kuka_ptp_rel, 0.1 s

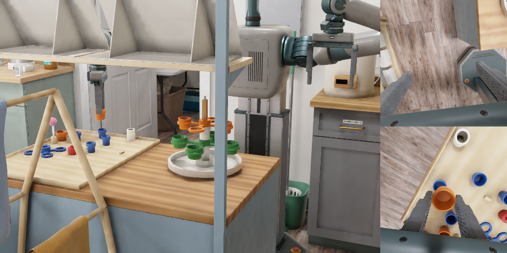R joints 111 82 -109 114 -87 91 -81, 464 -511 130, 0 -1 -100, 92 40 0, 45. L joints 123 72 -93 121 -66 108 -127, 427 399 304, 0 0 -100, 0 -100 0, 128. Torso joints 725. Base. Camera 2226 708 618, -88 -41 -26, -42 91 0

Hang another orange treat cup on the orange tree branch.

R: PTP_REL {A1 -0.06, A2 -2.34, A3 0.96, A4 1.43, A5 1.11, A6 0.06, A7 3.70}
R: GRIP(34.6)
